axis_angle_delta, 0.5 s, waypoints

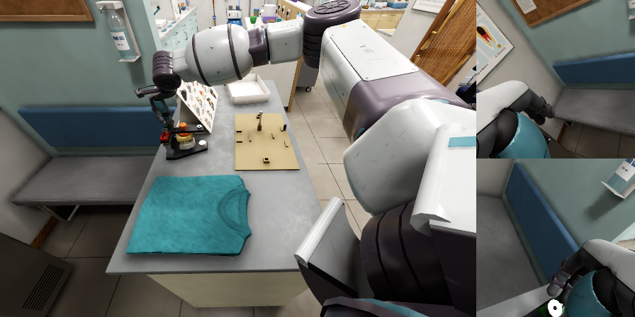R 827 -325 146, 0 -2 -100, 99 -12 0, 33, tips 22 31 153, 34 85 155, 9 85 154. L 721 174 467, 1 0 -100, -100 0 -1, 119, tips 22 14 152, 30 -130 154, 6 -130 154. Base. Head -47 45. Camera 167 -59 571, 48 -51 -71, -73 -68 0

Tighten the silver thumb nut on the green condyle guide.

right position: -0.1 -0.1 0.0; rotation: 0.02 0.00 1.00 36.8; gripper: 3.3; thumb: 0.0 0.0 0.0; index: 0.0 0.0 0.0; middle: 0.0 0.0 0.0
left position: 0.1 0.0 0.0; rotation: 0.12 0.98 0.15 0.4
base: 0.0 0.0 0.0
